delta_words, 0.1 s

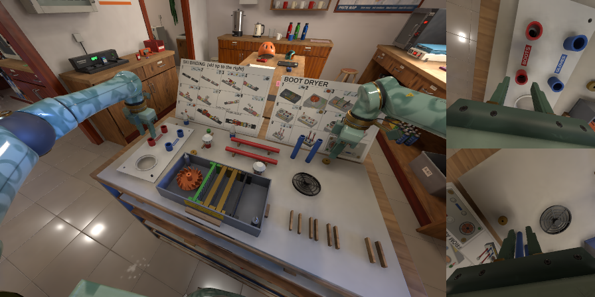R 393 377 369, -1 100 0, -58 -1 -81, 22. L -325 401 507, -5 100 2, 95 5 -30, 44. Base. Camera 493, 0 70 72, 100 0 0

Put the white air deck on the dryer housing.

R right 5 down 9 away 2 cw 1 tipright 1 L right 0 B500500500
